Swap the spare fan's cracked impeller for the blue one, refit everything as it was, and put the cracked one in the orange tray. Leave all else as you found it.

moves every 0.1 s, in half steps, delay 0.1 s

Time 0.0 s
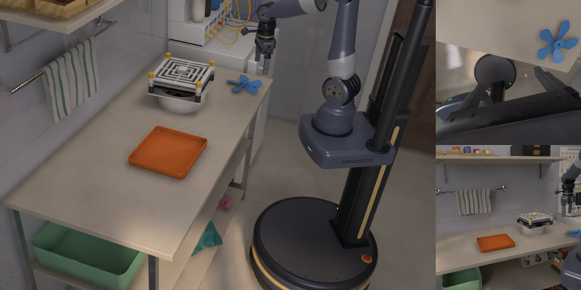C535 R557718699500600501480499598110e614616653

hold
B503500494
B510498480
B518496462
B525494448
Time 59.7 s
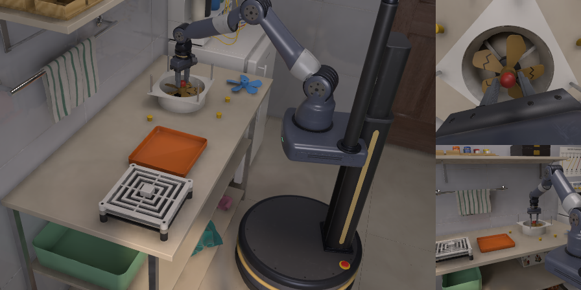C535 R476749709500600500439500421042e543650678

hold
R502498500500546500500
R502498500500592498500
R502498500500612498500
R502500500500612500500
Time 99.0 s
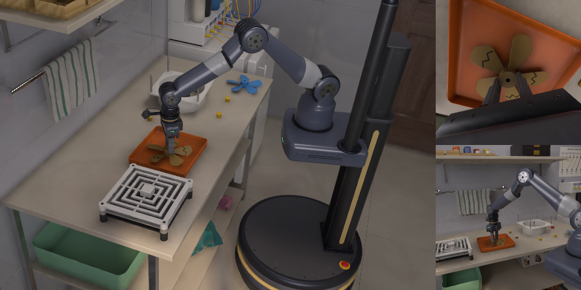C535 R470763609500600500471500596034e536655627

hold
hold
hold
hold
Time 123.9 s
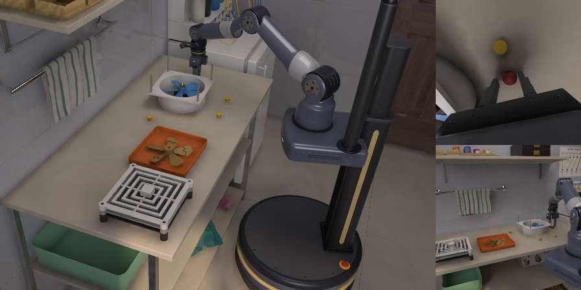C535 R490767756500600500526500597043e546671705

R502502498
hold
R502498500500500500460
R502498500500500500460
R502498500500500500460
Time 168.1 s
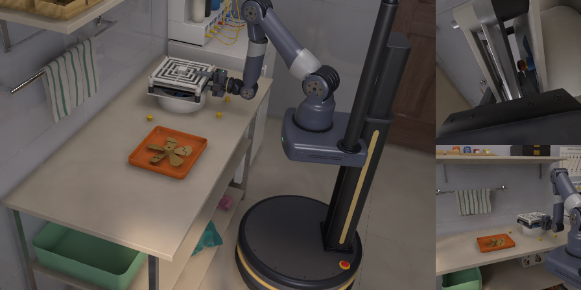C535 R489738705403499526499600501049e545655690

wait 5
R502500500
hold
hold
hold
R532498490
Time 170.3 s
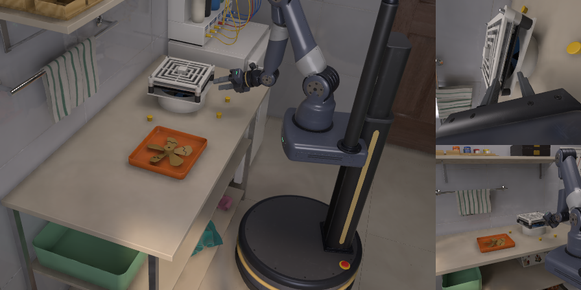C535 R512738692414542529551574544040e564631675

R515496475528480455500
R515494471526476455500
R515494469522474455500
R512500465510474453500
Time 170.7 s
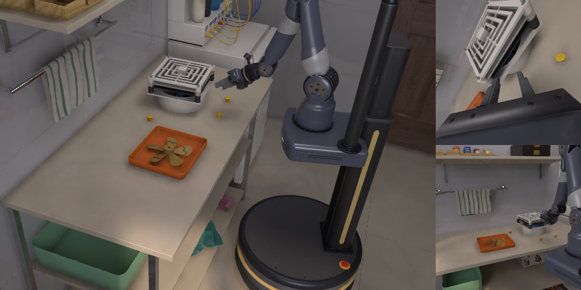C535 R515737685429565527561539569040e582619659

R510508465498478450500
R503520478490486448500
R497530488485492447500
R496532492490482448500
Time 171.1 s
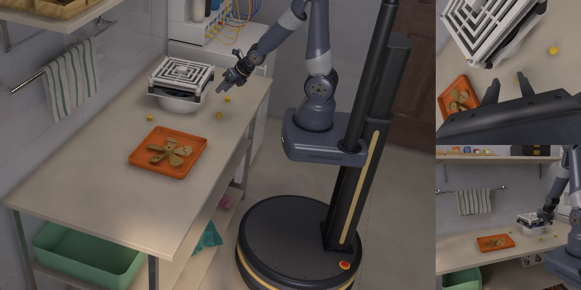C535 R516740681451585518563521574040e587618656

R498528496496470454500
R502524498498462460500
R504522498496458462500
R506522498494458462500
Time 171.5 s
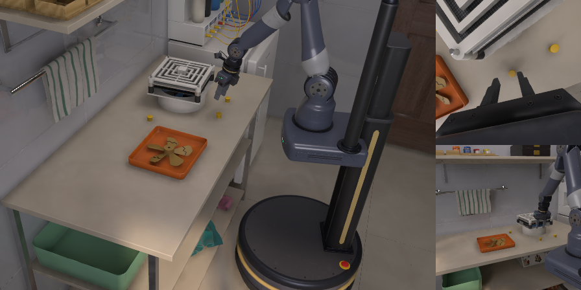C535 R516745680479598507549504587040e577621659

R506524500492460466500
R504536500495472476500
R502550500497486488500
R502546500
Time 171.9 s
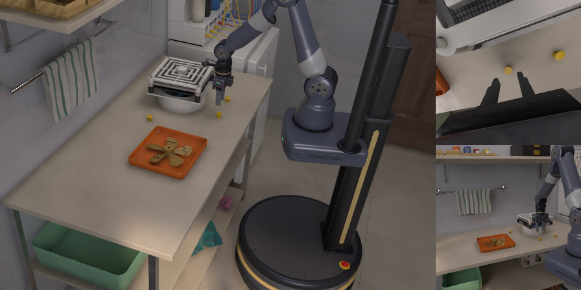C535 R516752680500600500526500597040e566626663

R502534500
R502524500
R502518500
R502510500
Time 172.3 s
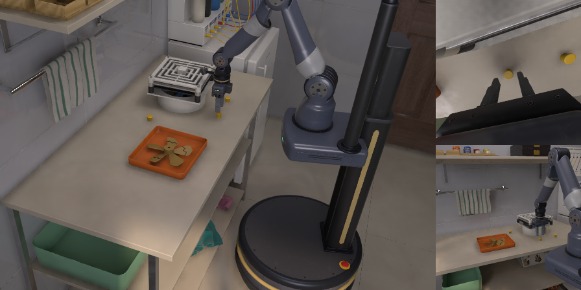C535 R516760680500600500525500597040e560631665

R502504500
hold
R500500500
hold
hold
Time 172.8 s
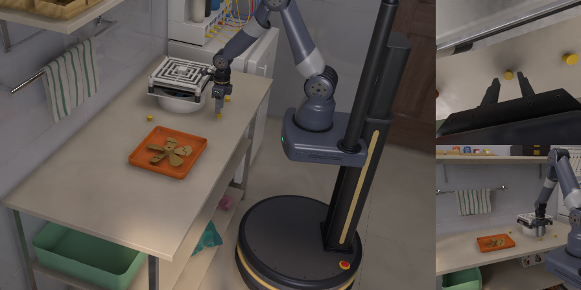C535 R516761680500600500526500597040e559631665

R502514498
R504530496
R504532496
R502524498
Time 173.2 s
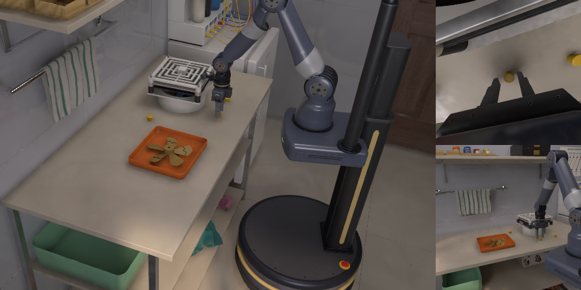C535 R517765679500600500526500597040e557633666

R500512500
hold
hold
R502500500500500500460
hold
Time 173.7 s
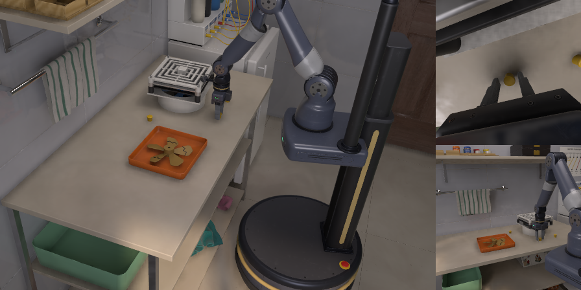C535 R517768679500600500526500597040e554635666

hold
hold
hold
hold
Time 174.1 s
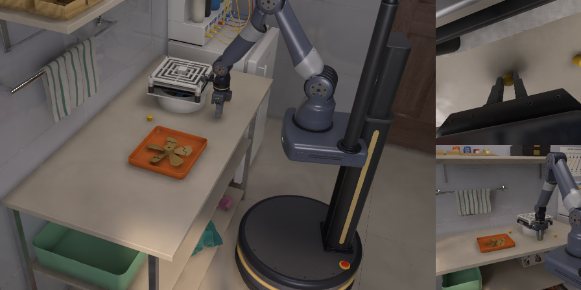C535 R517768679500600500526500597022e554635666

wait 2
R500470500
R500438500
R500414500
R500406500
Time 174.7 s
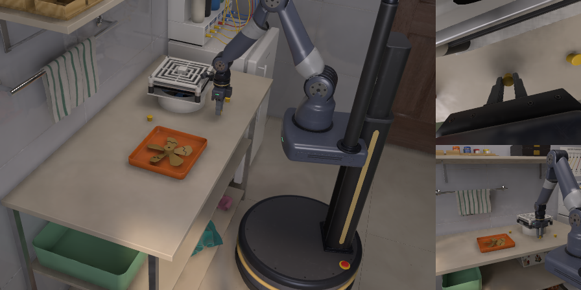C535 R517761679500600500526500597022e559631665

R496400500
R492400500
R484402501
R478404499
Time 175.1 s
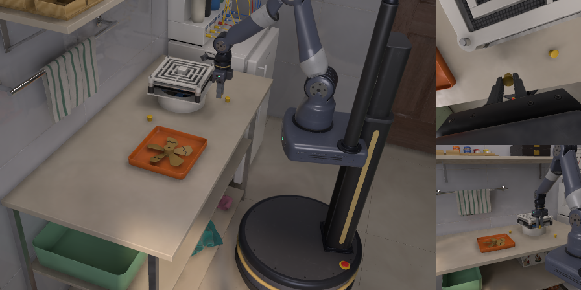C535 R516740679500600500526500597022e572623660

R466410500
R452414498
R436430497
R426448498
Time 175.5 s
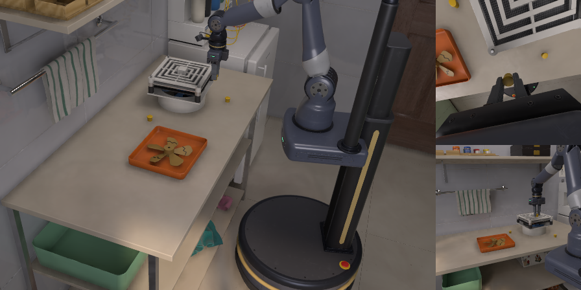C535 R508720679500600500526499597022e578621657

R434476499
R454502500
R476520499
R492528498
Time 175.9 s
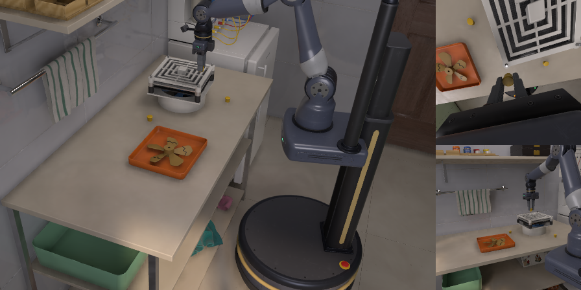C535 R495714678501600500526499597022e570624658

R500526500
R502518502
hold
R504502500
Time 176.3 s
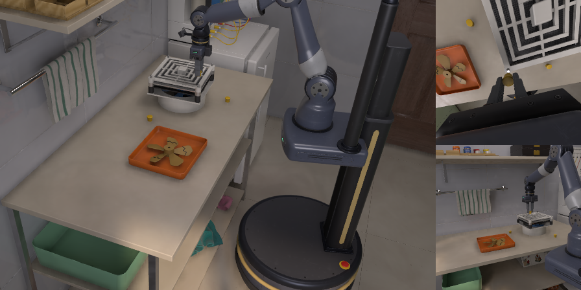C535 R494719678500600500526500597022e567625659

hold
R502500500
hold
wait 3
R502520498
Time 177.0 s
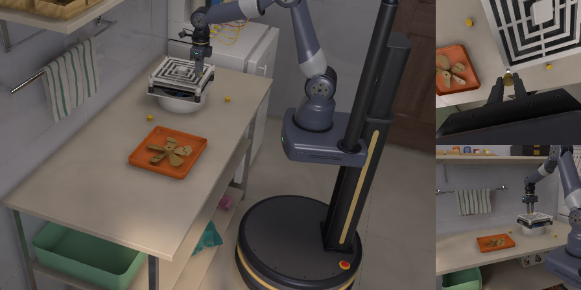C535 R494720678500600500526500597022e567625659

R502540498
R502544498
R502534498
R502526500
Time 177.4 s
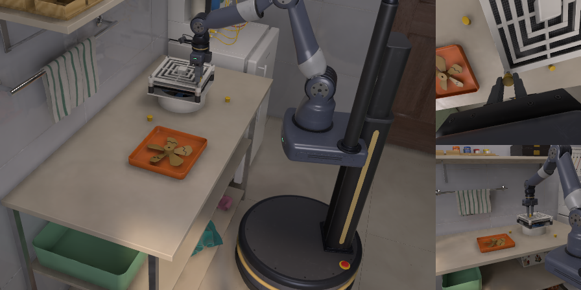C535 R494727678501600500526500597022e564627660

R502522500
R504520500
hold
hold
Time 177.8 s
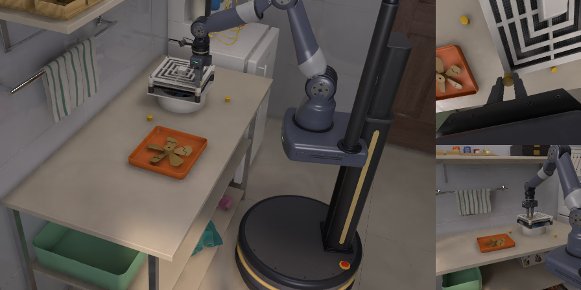C535 R494729678499600501526499597022e564627660

R502514500
R500508500
hold
R502506498
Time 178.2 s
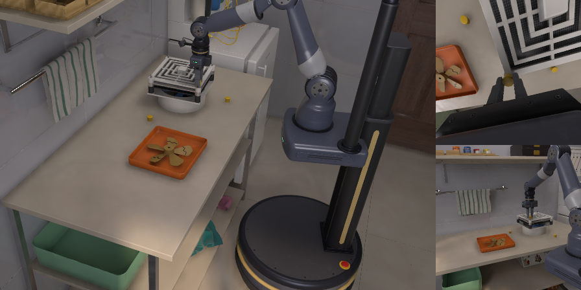C535 R494729678500600501526499597022e563628660

R504506498
R506506498
R508506500
R508506502
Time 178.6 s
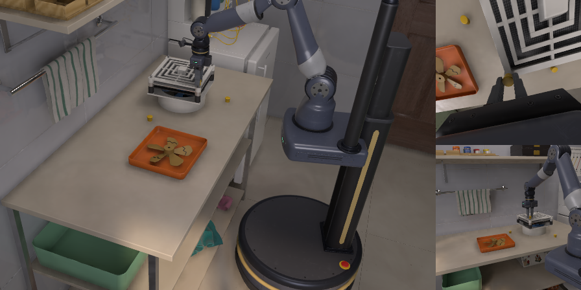C535 R494729677499600501526499597022e564627659

R508506504498500498500
R504506504
R502506504
R500504504
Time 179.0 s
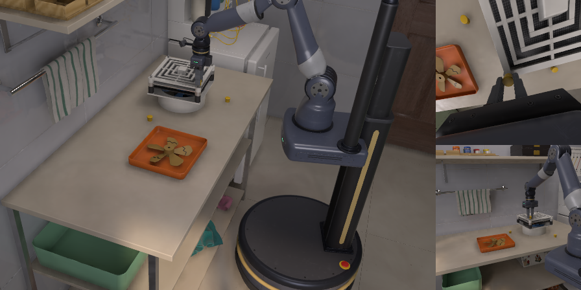C535 R494729678500600500526500597022e564627660

R498498502
R498498500
R498498498
R498498498
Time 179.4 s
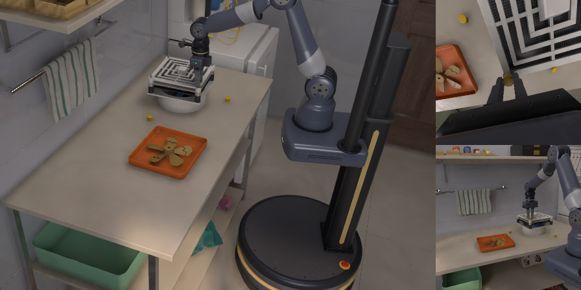C535 R494730678501600500526500597022e563628660

R500498498
R502498498
hold
R502498500
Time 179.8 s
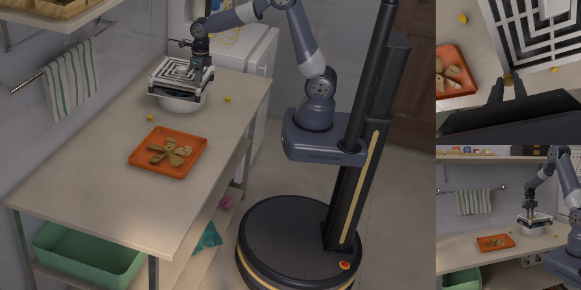C535 R494730678500600500526500597022e563628660

hold
hold
R502506500
R502510500
R502508500
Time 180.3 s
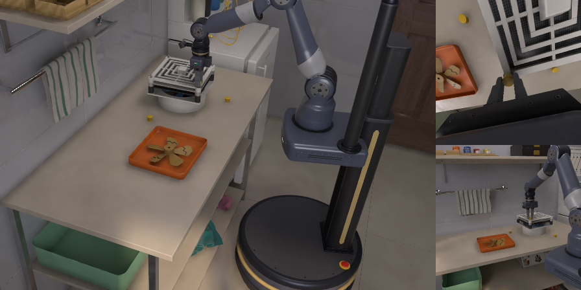C535 R494731678500600500526500597022e563628660

hold
hold
R502510500
R502516500
R502524500
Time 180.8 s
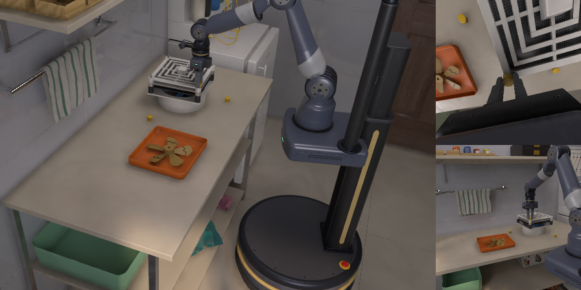C535 R494731678500600500526500597022e563628660

R502530500
R502530500
hold
hold
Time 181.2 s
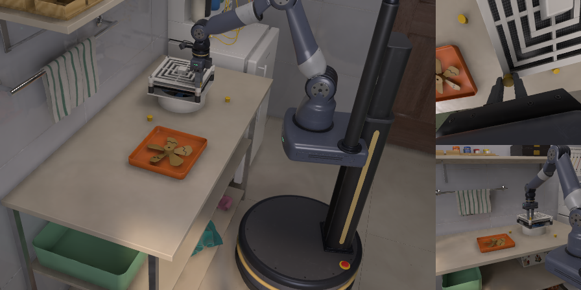C535 R494732678499600500526500597022e562628660

hold
R502510498
R502494498
R502492498
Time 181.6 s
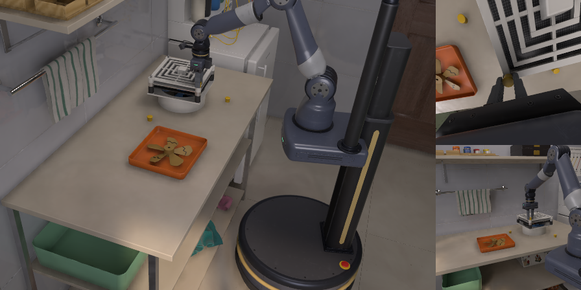C535 R494732678500600500526500597022e563628660

hold
hold
R500492498500500500518
hold
R502492500
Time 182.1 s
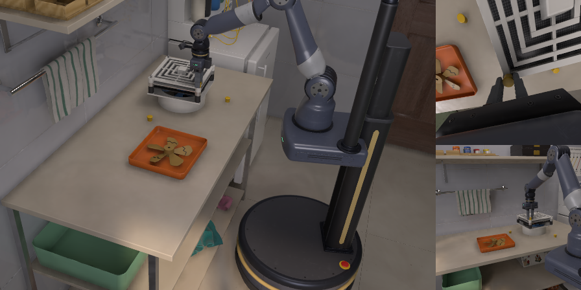C535 R494731678500600500526500597028e562628660

hold
hold
hold
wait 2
R506468506
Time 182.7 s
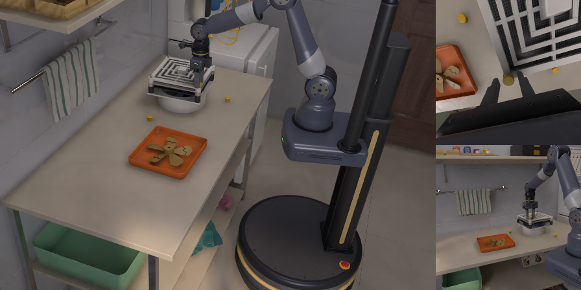C535 R494731678500600500526500597040e563628660

R517442517
R540450542
R563476567
R574494581
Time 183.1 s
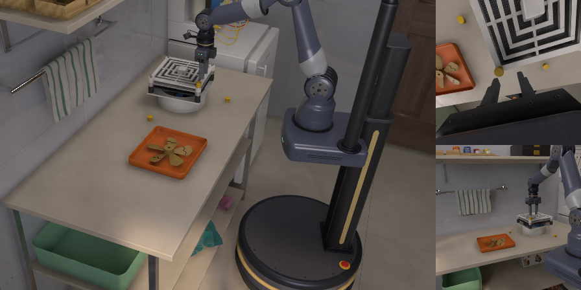C535 R500722684500600500526500597040e569625660

R578502582
R576518578
R572534575
R559558563
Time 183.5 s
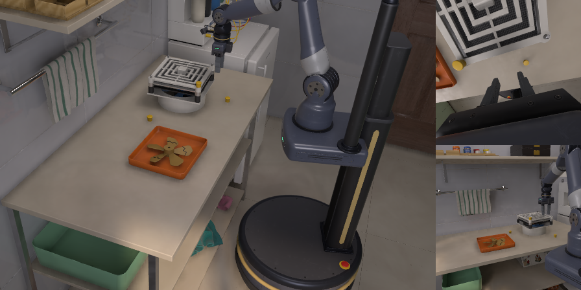C535 R516725701500600500526500597040e577622665

R551578554
R540594540
R529596529
R517588517
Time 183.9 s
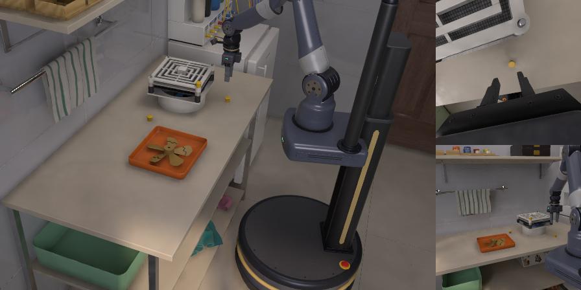C535 R526745712501600500526500597040e573627676

R508576508
R504556502
R502536500
R502522500
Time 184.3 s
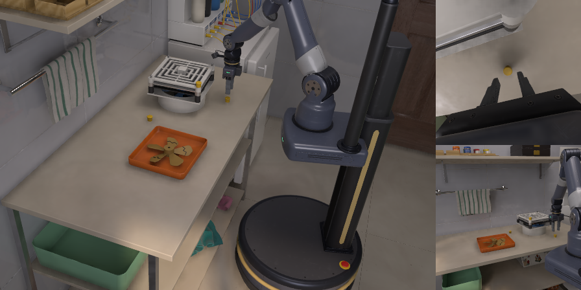C535 R527757714501600500525500597040e567632681

R502516500
R500510500
R500506498
hold
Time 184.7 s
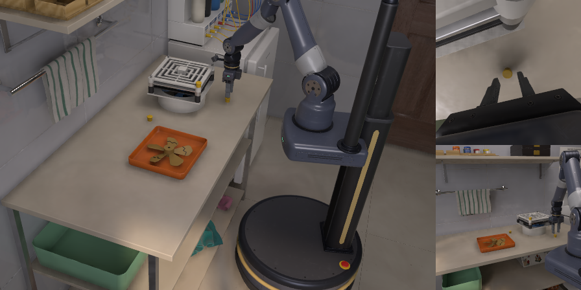C535 R527760714501600500526500597040e565634683

hold
hold
R500514498
R498530494
R498532494
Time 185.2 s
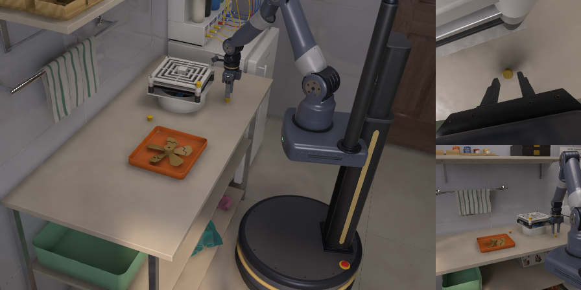C535 R527762713500600500526500597040e564634683

R500526496
R500514500
hold
hold
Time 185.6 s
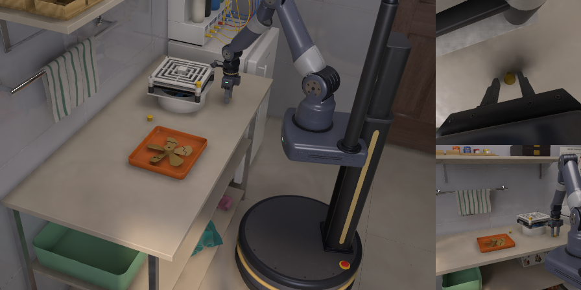C535 R527768713501600500526500597040e561638685

R502498500500502500460
hold
hold
hold
